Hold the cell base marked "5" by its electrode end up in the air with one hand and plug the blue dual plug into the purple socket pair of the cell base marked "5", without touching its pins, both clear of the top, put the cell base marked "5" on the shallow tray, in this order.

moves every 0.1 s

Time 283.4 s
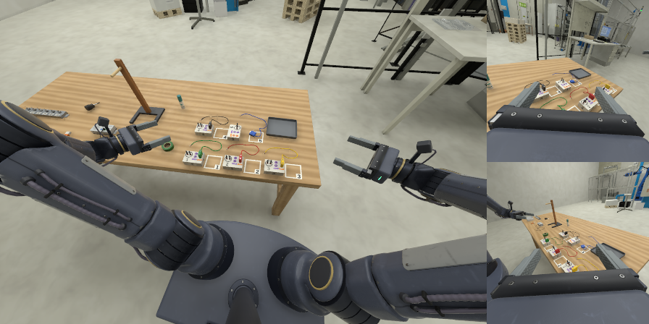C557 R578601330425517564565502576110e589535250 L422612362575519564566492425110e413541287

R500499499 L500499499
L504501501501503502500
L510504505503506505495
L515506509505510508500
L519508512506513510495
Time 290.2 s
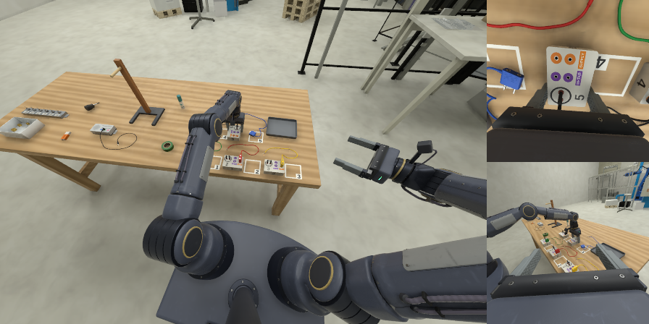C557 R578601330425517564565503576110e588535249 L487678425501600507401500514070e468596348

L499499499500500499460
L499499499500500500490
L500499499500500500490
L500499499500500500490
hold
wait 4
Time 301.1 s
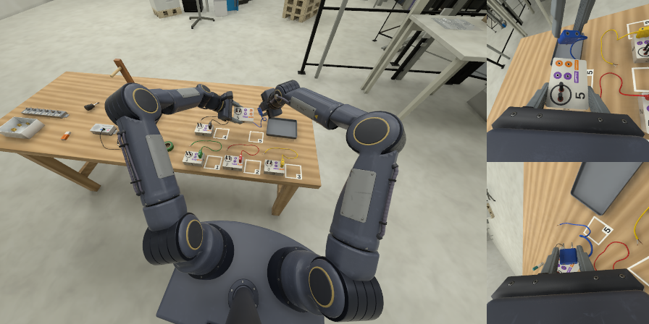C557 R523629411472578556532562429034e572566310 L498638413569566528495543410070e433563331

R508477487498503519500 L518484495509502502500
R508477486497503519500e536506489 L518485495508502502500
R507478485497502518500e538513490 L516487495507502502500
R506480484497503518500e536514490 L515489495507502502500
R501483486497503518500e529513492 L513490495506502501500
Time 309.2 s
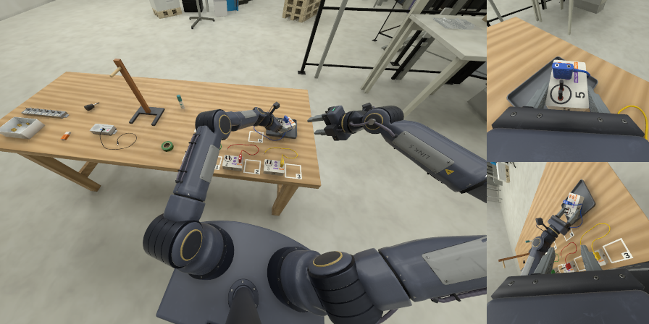C557 R568614368460569561559570460051e622567260 L557666423573559535543501410070e476593345

R498499499 L502505506
L500500502500499499500
hold
hold
hold
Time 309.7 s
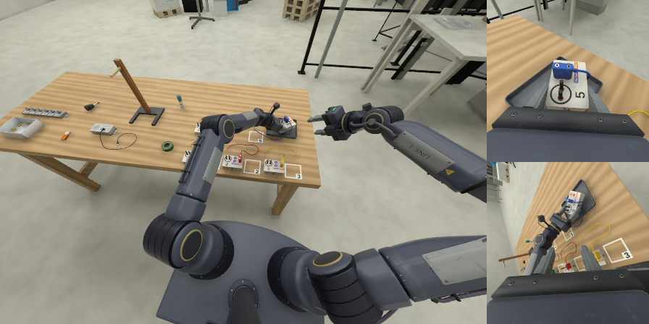C557 R568614368460569560559570460051e622567260 L558668425573558536544500410070e477596346

hold
L497498499
hold
R498499499
hold
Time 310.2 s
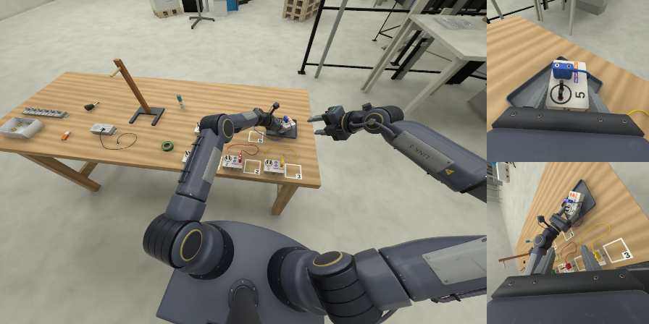C557 R568614368460569560559570460051e622567261 L558668425573558536544500410070e477596346

hold
L497504503
L495509507
L494511508
L494509507
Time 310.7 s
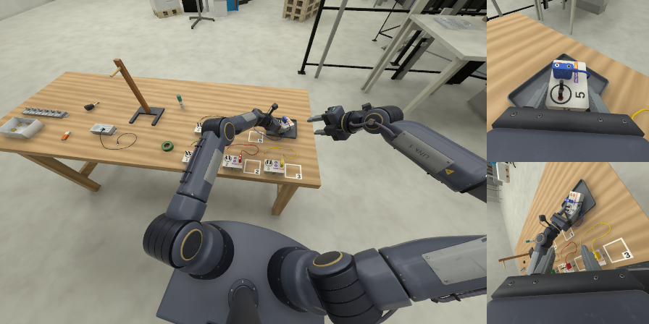C557 R567614368460569560559570460051e622567261 L556671427573559535544500410070e478601346

L495507505501501499500
L497506504
L498505503
L498503502
hold
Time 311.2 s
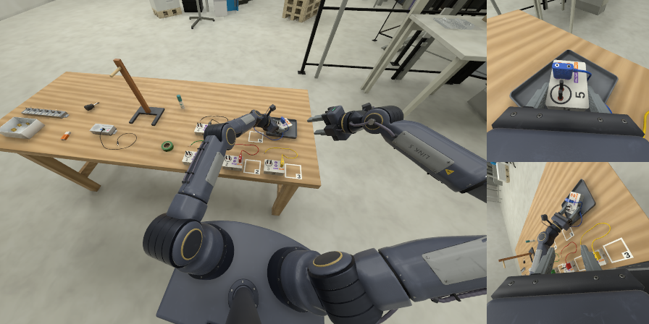C557 R567614368460569560559570460051e622567261 L555675430574558535543500410070e478607347

L498501499
hold
L498501499500500500500
hold
L499499499
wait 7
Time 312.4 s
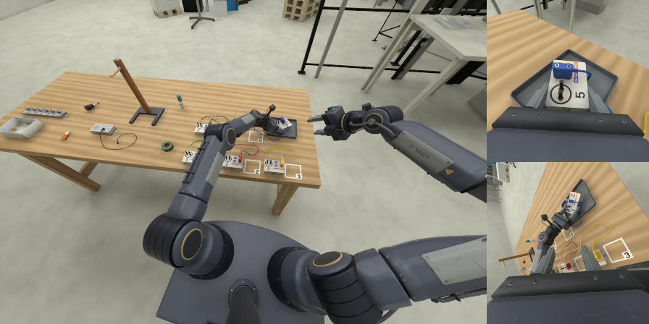C557 R567614368460569560559570460051e622567261 L555675430574558535543500410070e478607347

L499499499500500500513
hold
hold
hold
hold
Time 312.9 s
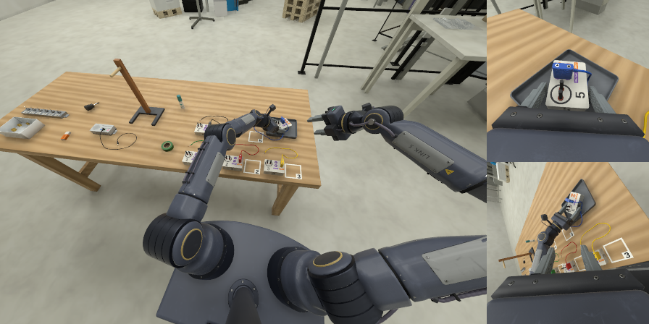C557 R567614368460569560559570460051e622567261 L555675430573558535543500410083e478607347

L496493497
L492485495
L486475493
L480467491
L476464488
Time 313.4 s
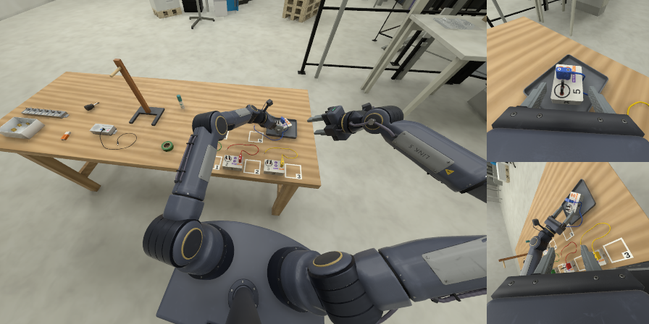C557 R567614368460569560559570460051e622567261 L549664427573558535543500410083e471594347

L474464487
L474467487
L476472488
L479476489
L481480490
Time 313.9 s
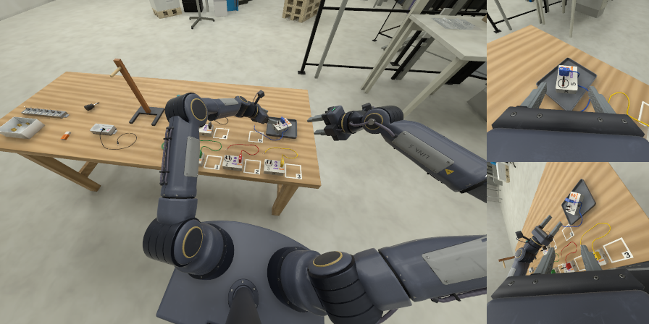C557 R567614368460569560559570460051e622567261 L536648421573558535543500410083e459576342

L487486493
hold
L499499499
hold
hold
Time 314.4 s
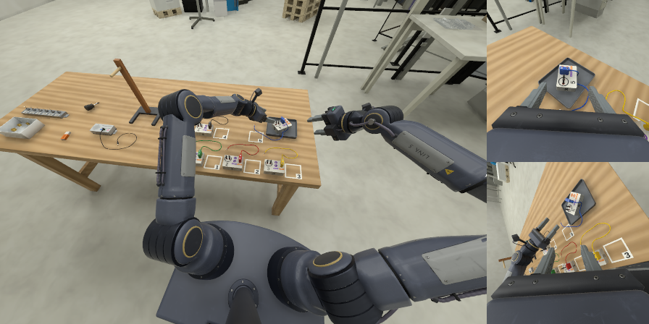C557 R567614368460569560559570460051e622567261 L534646420573558535543500410083e456572341

hold
hold
hold
hold
hold
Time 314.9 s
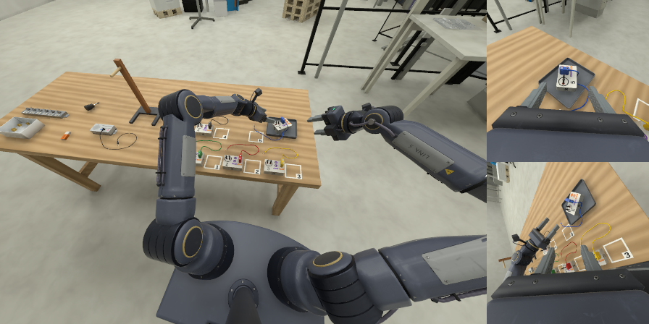C557 R567614368460569560559570460051e622567261 L534646420574558535543500410083e456572341

done
